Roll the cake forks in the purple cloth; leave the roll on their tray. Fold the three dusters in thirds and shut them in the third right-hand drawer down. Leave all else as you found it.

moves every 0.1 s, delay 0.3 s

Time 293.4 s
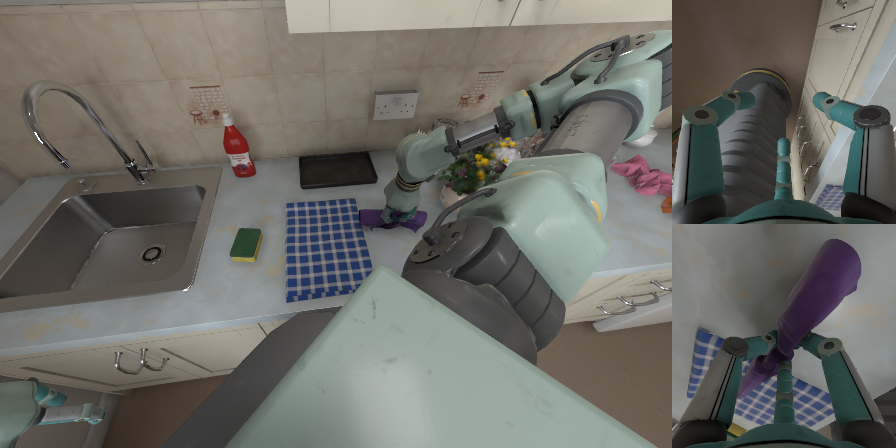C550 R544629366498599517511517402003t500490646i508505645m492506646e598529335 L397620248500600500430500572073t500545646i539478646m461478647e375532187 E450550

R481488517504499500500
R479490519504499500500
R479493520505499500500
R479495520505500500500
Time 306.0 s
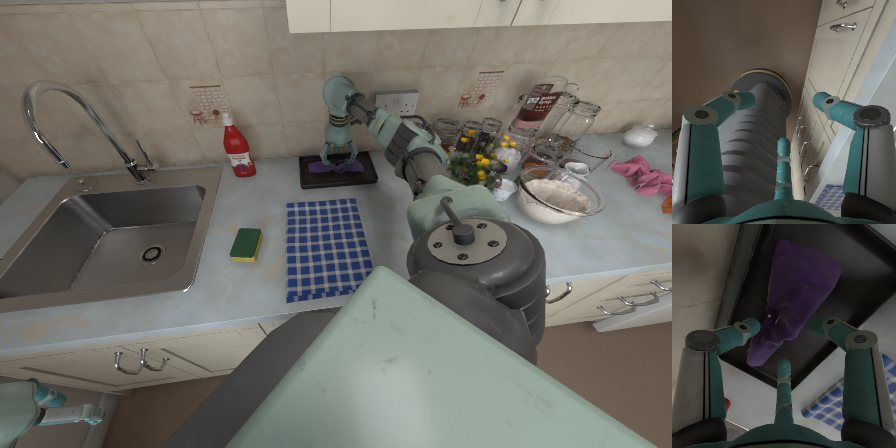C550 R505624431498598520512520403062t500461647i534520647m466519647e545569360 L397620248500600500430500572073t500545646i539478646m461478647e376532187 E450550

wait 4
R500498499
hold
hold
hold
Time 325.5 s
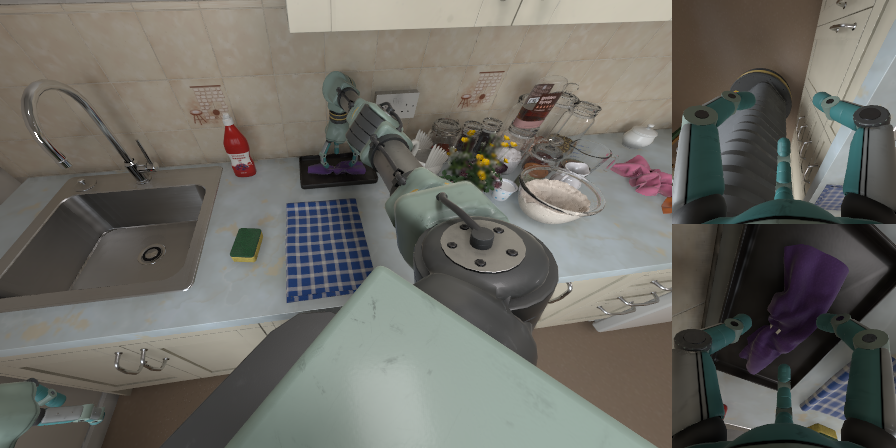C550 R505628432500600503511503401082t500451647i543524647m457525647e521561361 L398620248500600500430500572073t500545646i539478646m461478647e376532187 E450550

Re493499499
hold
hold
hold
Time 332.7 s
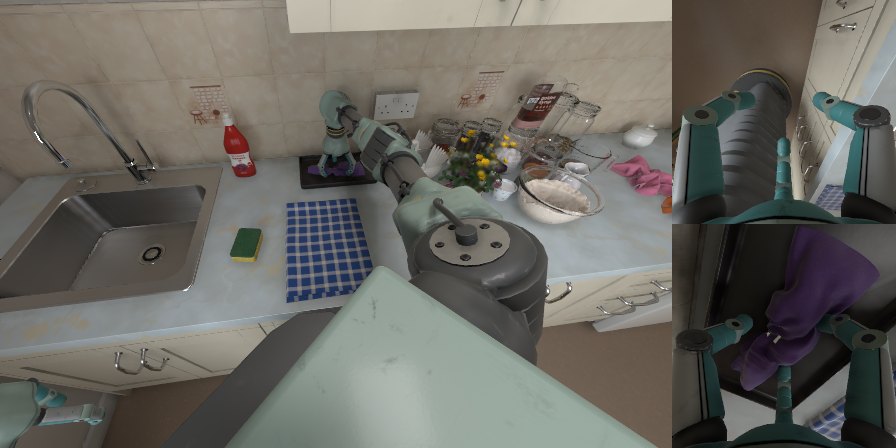C550 R503637431500599511512510401080t500452647i542524647m459524647e531572360 L397620248500600500430500572073t500545646i539478646m461478647e376532187 E450550

R500498498t500512500i490494500m510494500
R501498499t500512500i490494500m510494500
Rt500512500i489494500m510494500
R501498499t500513500i489494500m511494500
R500498499t500513500i489494500m511494500
R500498499t500513500i489494500m511494500
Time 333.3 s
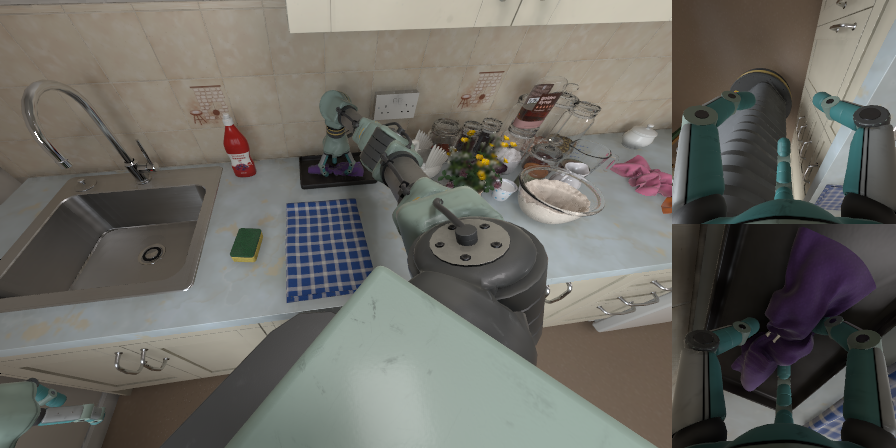C550 R503637431500599511512510401059t500463647i533519647m467519647e531572360 L397620248500600500430500572073t500545646i539478646m461478647e376532187 E450550

R500498499t500513500i489493500m511494500
Rt500506500i489493500m510494500
R500499498t500502499i494496499m505496499
R500500498t500505498
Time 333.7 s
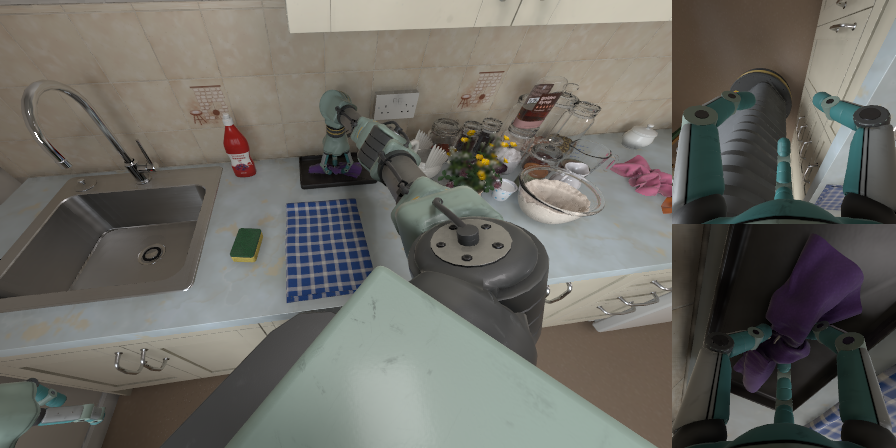C550 R503637432500599511512511401029t500480648i520513647m480512647e529571360 L397620248500600500430500572073t500545646i539478646m461478647e376532187 E450550

R500500499t500509497i494496497m505496497
Rt500509497i494496497m506496497
R501499498
R501499498
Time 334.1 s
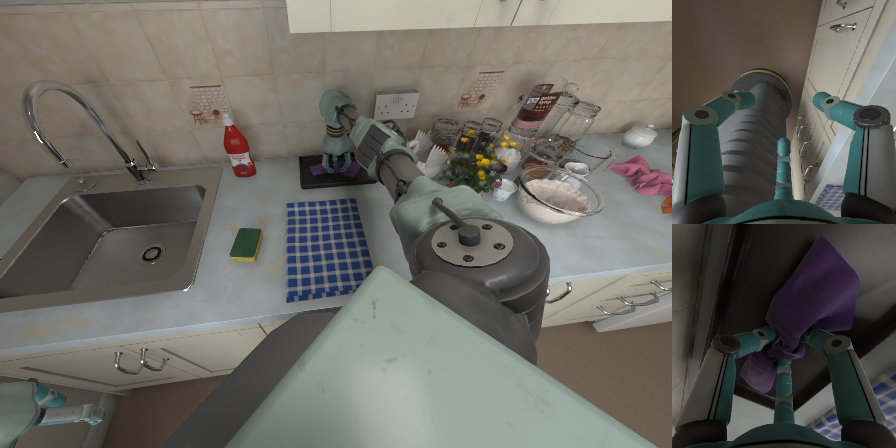C550 R503637433500599511512511401020t500482647i515510647m485509647e527571360 L397620248500600500430500572073t500545646i539478646m461478647e376532187 E450550

R501499499
hold
hold
hold
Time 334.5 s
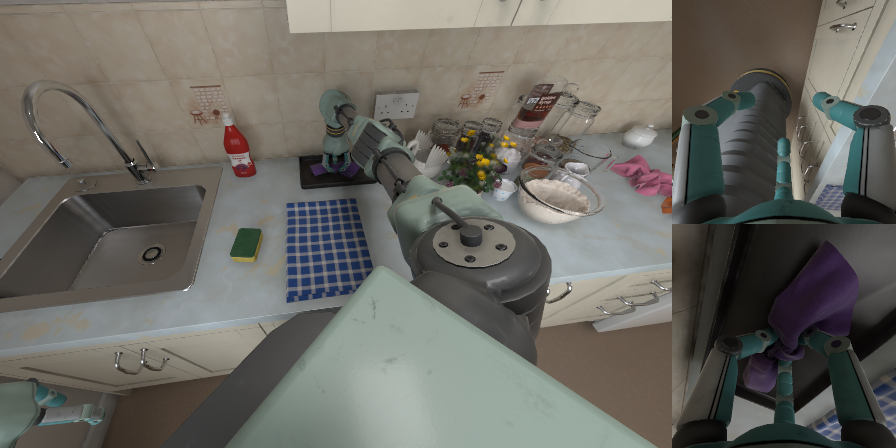C550 R503637433500599511512511401015t500484647i513510646m488509646e525569360 L397620248500600500430500572073t500545646i539478646m461478647e376532187 E450550

hold
hold
hold
hold
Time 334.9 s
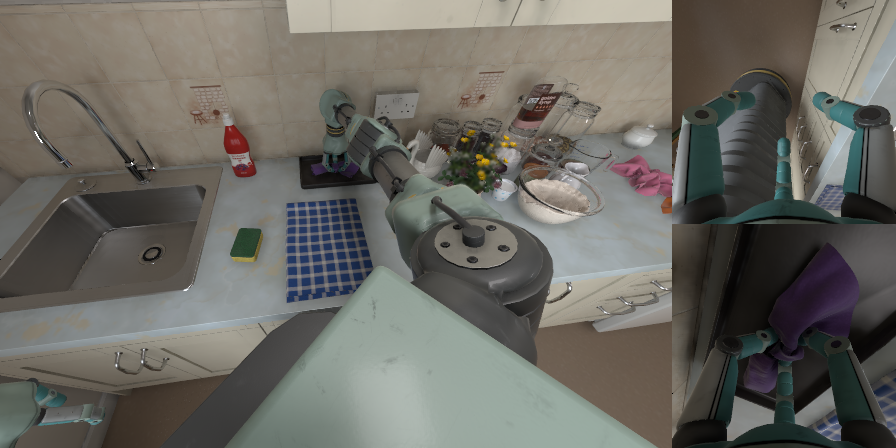C550 R503637434500599511512511401014t500484647i512510646m488508645e524569360 L397620248500600500430500572073t500545646i539478646m461478647e376532187 E450550

hold
hold
hold
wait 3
R501497497
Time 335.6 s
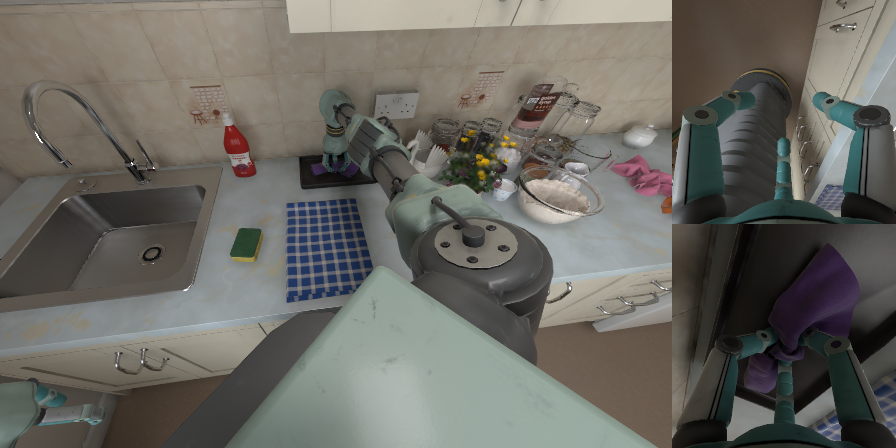C550 R503637434500599511512511401014t500484647i512510646m488508645e524569360 L397620248500600500430500572073t500545646i539478646m461478647e376532187 E450550

R501496497
R501494497501500501500
R501492496
R501490496
R501490496501500501500
R500490496
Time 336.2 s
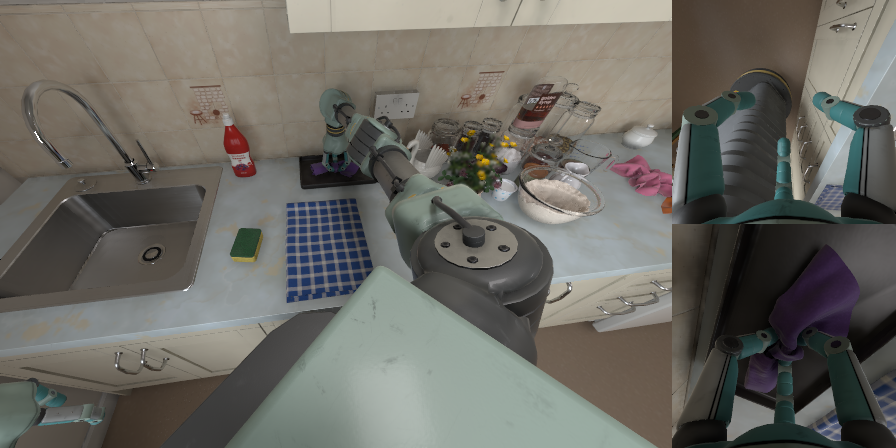C550 R503637434500599511512511401014t500485647i512509646m489508645e526570360 L398620248500600500430500572073t500545646i539478646m461478647e376532187 E450550

R501490496t500505498
R500491496500501501500
R501492497
hold
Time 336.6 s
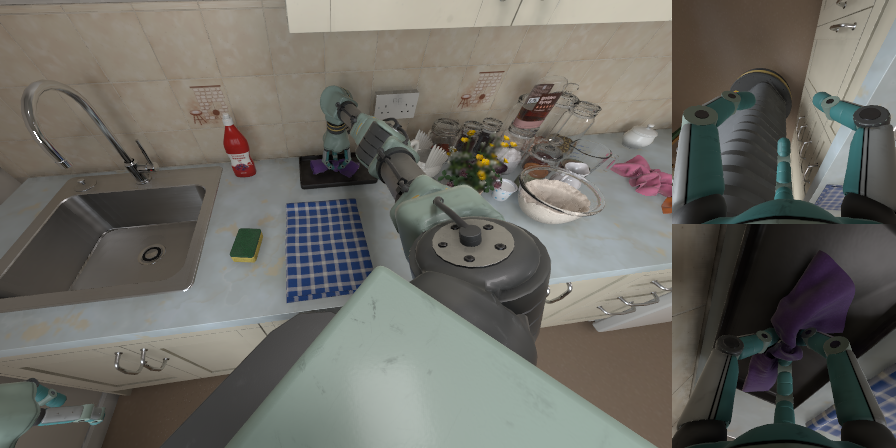C550 R503634433499599512512512401012t500485646i511509646m489508645e529570360 L397620248500600500430500572073t500545646i539478646m461478647e376532187 E450550

hold
hold
hold
hold
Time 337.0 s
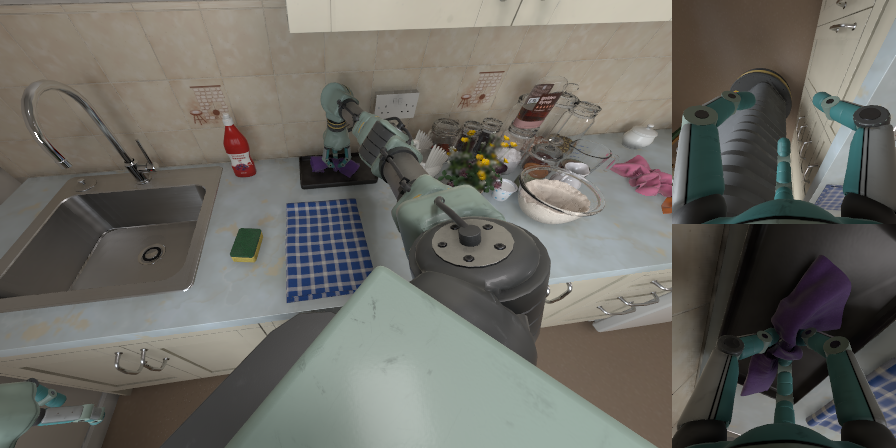C550 R503633433498599512511512401012t500486646i511509646m489508645e530570360 L397620248500600500430500572073t500545646i539478646m461478647e376532187 E450550

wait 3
R501496496501500500500
R501493495
R501490494
R501487494501499500500
R501486494
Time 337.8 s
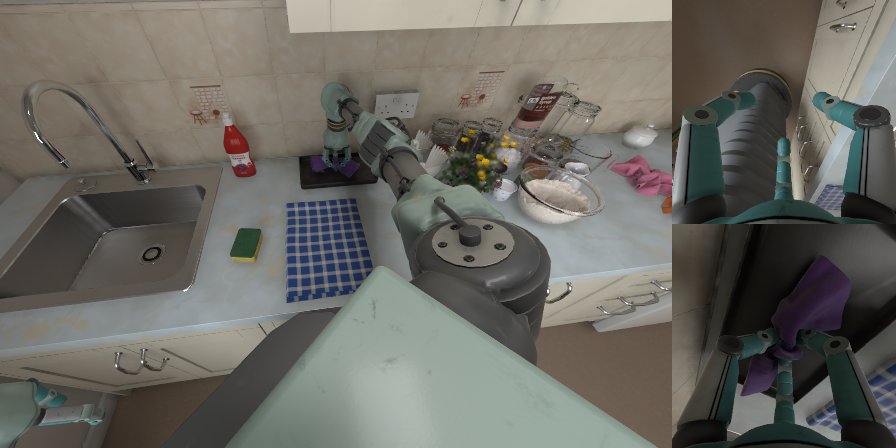C550 R503632433498599512511512401012t500486646i511509646m489508645e532570360 L398620248500600500430500572073t500545646i539478646m461478647e376532187 E450550

R502486494502500500500
R501487494
R501489495
hold
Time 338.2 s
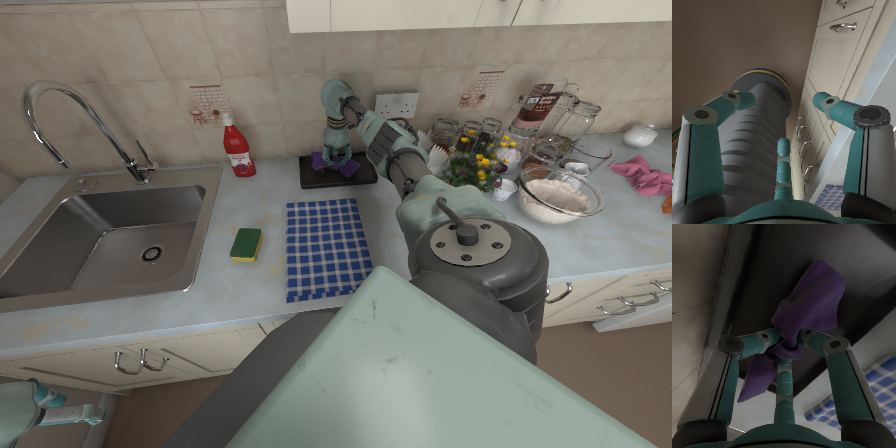C550 R503628432498599513512514402011t500486646i511508645m489508645e536570360 L397620248500600500430500572073t500545646i539478646m461478647e376532187 E450550

hold
hold
hold
hold
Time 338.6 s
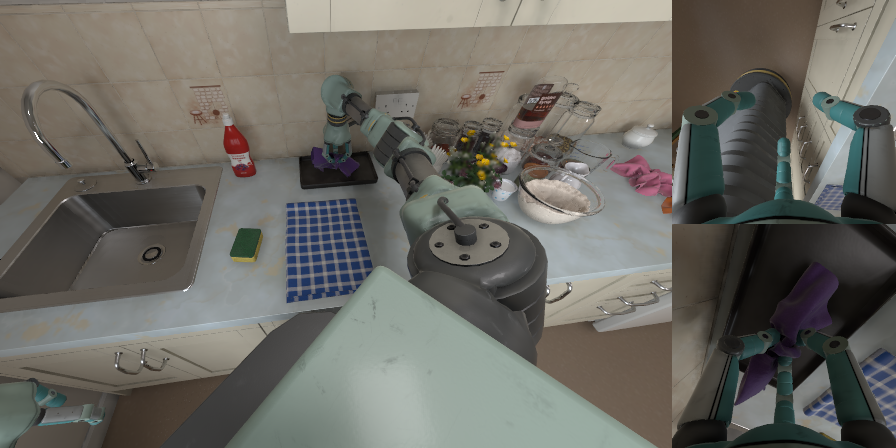C550 R503626431498599514511514402011t500486646i511508645m489507645e538570360 L397620248500600500430500572073t500545646i539478646m461478647e376532187 E450550

hold
R501497498
hold
hold
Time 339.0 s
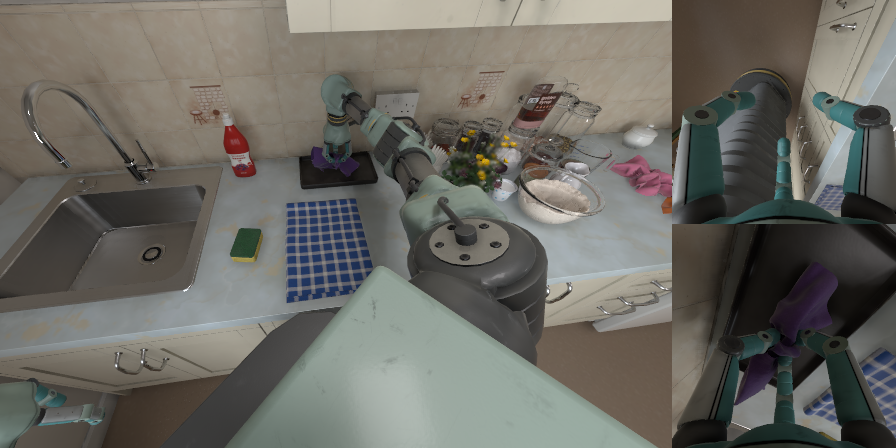C550 R503626431498599514511514402011t500486646i511508645m489508645e538570360 L397620248500600500430500572073t500545646i539478646m461478647e376532187 E450550

R501498498
hold
hold
hold
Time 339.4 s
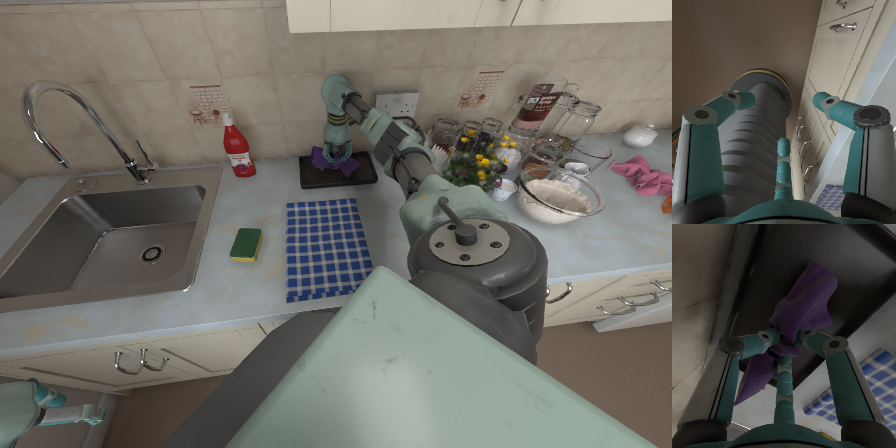C550 R503626432498599514511514402010t500487646i511508645m489507645e538570360 L397620248500600500430500572073t500545646i539478646m461478647e376532187 E450550

hold
hold
R502497494
R504497490
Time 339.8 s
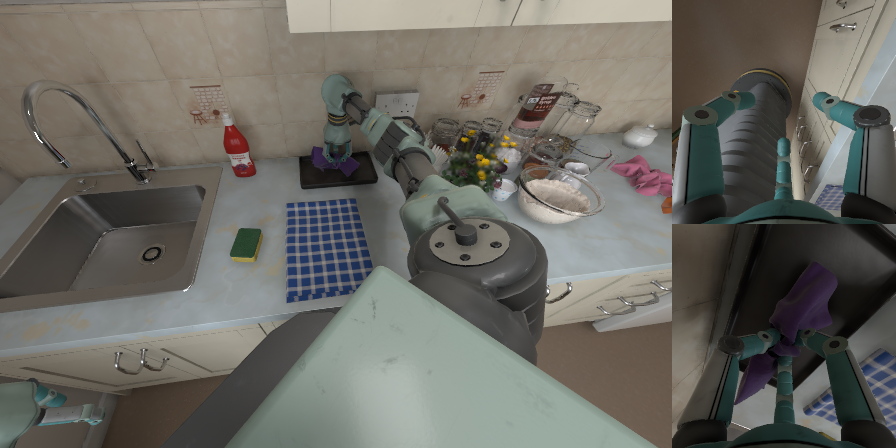C550 R504626432498599514511514402010t500487646i511508645m489507645e538570360 L397620248500600500430500572073t500545646i539478646m461478647e376532187 E450550

R507497484
R510497479
R511497476
R512497475i498498499
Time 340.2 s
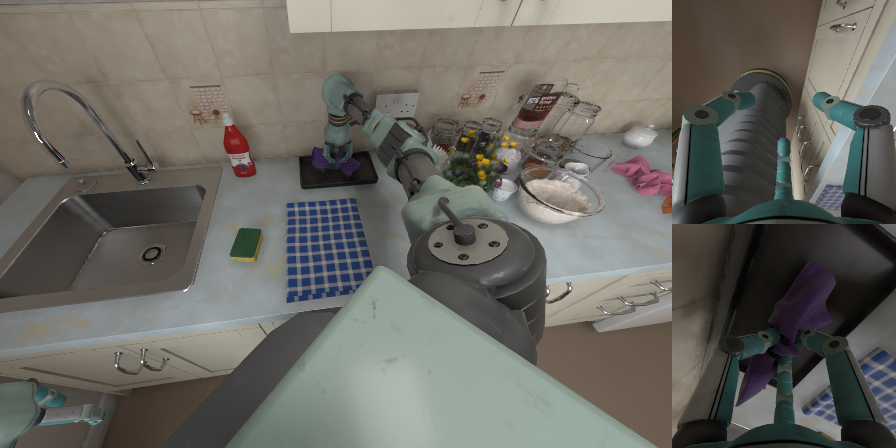C550 R505626429498599514511514402010t500487646i511508645m489508645e542571360 L398620248500600500430500572073t500545646i539478646m461478647e376532187 E450550

R511497475
R510498476
R510498476
R511498476
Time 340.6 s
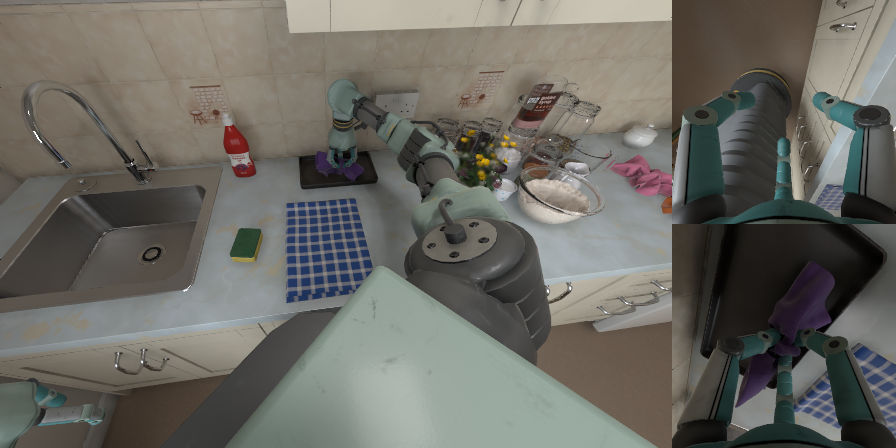C550 R509626421498599515511515402010t500487646i510507645m489508645e554572358 L397620248500600500430500572073t500545646i539478646m461478647e376532187 E450550

R512497476
R512497477
R512497477499499500500
R513498478
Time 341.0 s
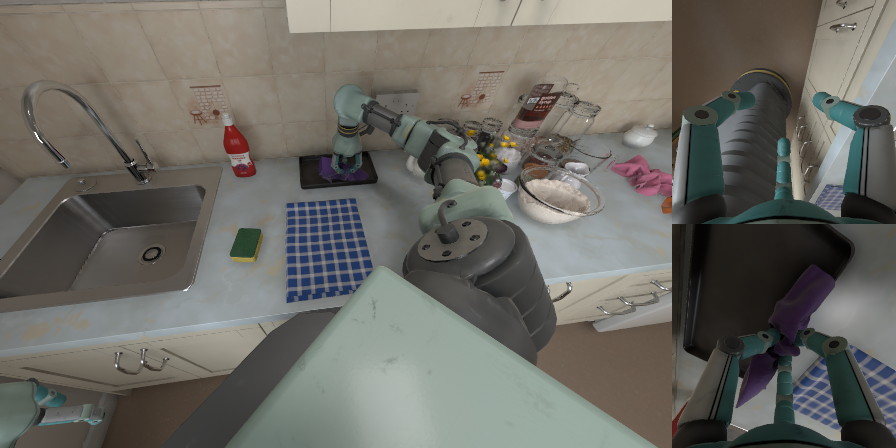C550 R512626414498599515511515402010t500487646i510507645m489508645e564570356 L397620248500600500430500572073t500545646i539478646m461478647e376532187 E450550

R514499478498500500500
R516500479t500505498
R516500479498501500500
R516499480
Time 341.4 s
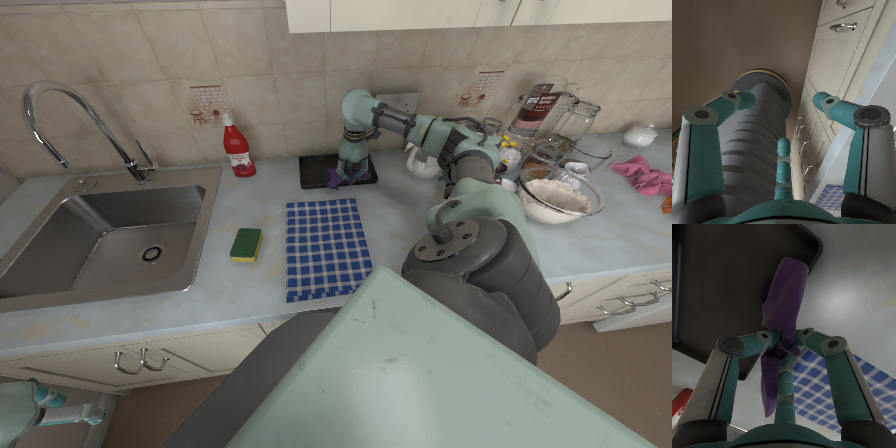C550 R516625407498599514512514402011t500485647i510506645m490510645e572567353 L397620248500600500430500572073t500545646i539478646m461478647e376532187 E450550

R516499480498500500500
R516499480i499498499
R516499479
R516499479499500500500
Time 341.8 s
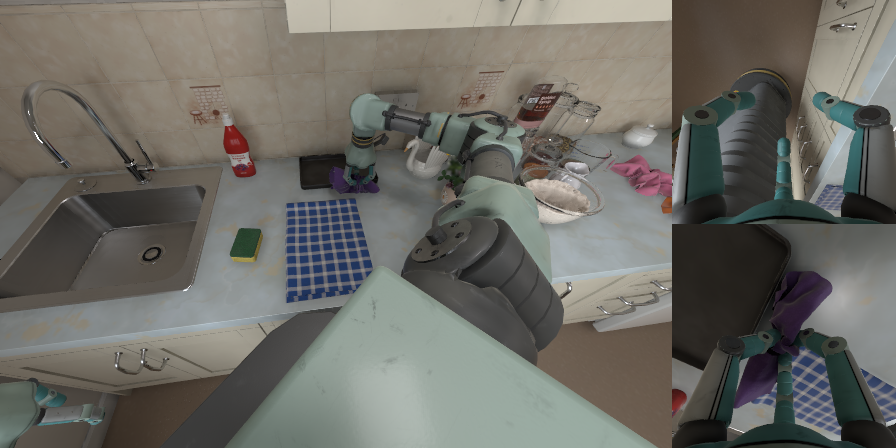C550 R522626400499599512512512401009t500487646i510507645m489507645e579561351 L397620248500600500430500572073t500545646i539478646m461478647e375532187 E450550

R516498480
R516499480498500499500
R516499480
R516499479
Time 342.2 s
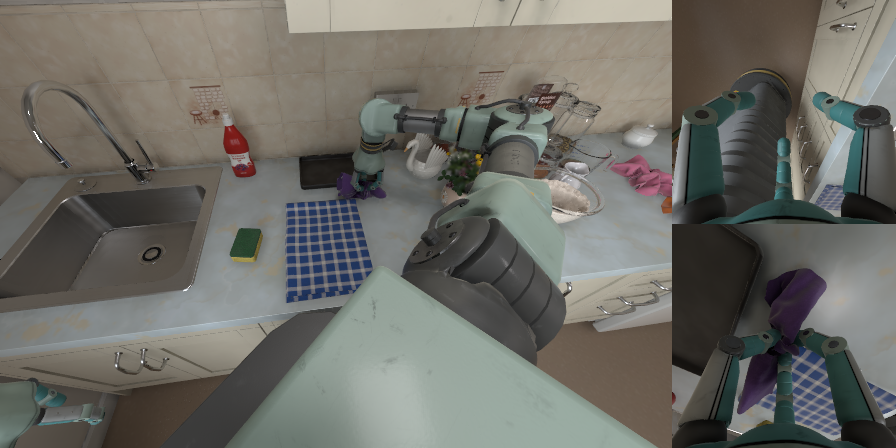C550 R527626394499599511512511401009t500487646i510507645m489507645e585554348 L397620248500600500430500572073t500545646i539478646m461478647e375532187 E450550

R516499480499500500500
R516499479
R515499479
R515499479499500500500
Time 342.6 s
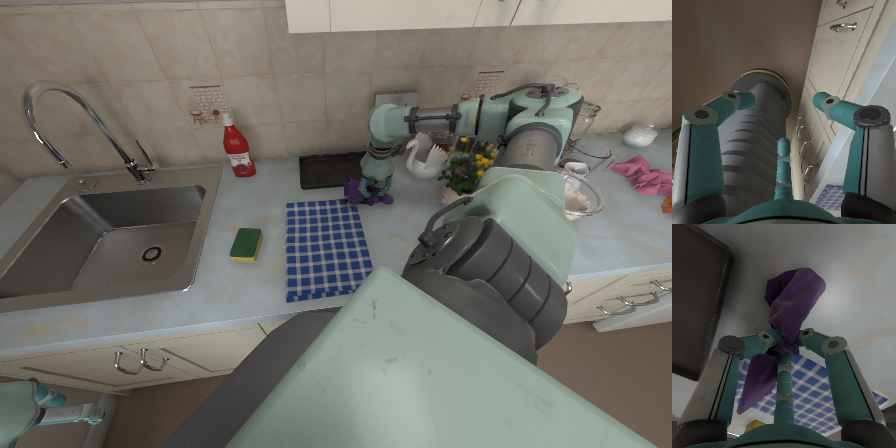C550 R533627387499600510512510401009t500487646i510506645m489507645e590545345 L397620248500600500430500572073t500545646i539478646m461478647e375532187 E450550

R514500479
R514500478498500500500
R513500477m502498499
R513500477
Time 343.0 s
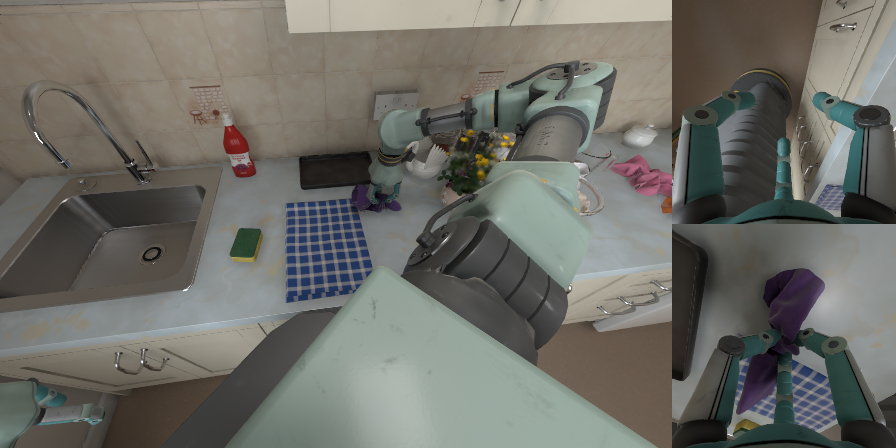C550 R538627380499600509512509401009t500487646i510506645m490507645e592537342 L397620248500600500430500572073t500545646i539478646m461478647e375532187 E450550

R512500478499500500500
R512500478
R513500478499500500500
R513500478499500500500
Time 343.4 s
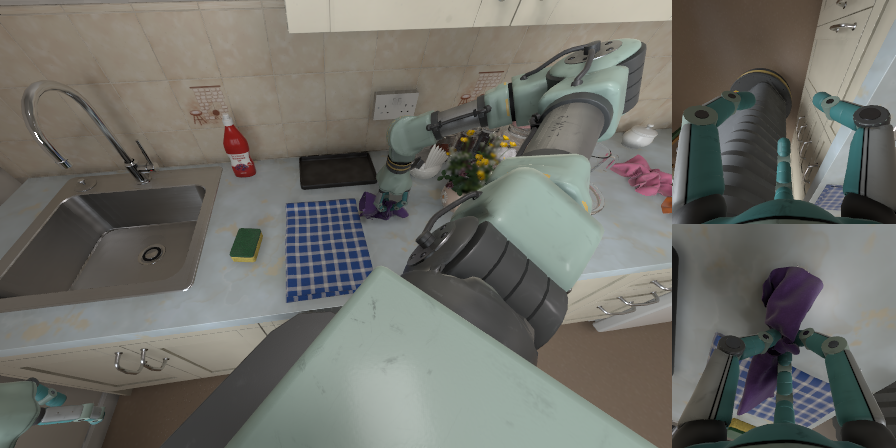C550 R542628373499600507512507401008t500487646i510506645m490507645e594530340 L397620248500600500430500572073t500545646i539478646m461478647e375532187 E450550

R510500481
R508500485499500500500
hold
R503499495
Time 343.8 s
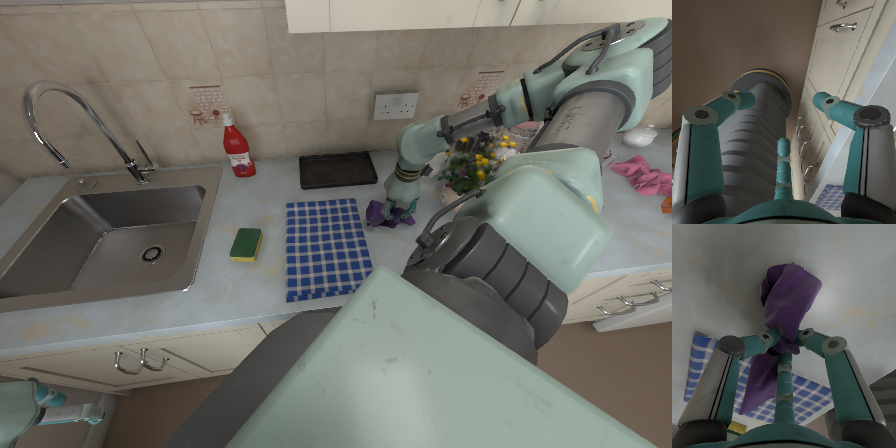C550 R546628366499600506512506401008t500487646i510506645m490507645e595525337 L397620248500600500430500572073t500545646i539478646m461478647e375532187 E450550

hold
hold
R500498498
hold
R499498498
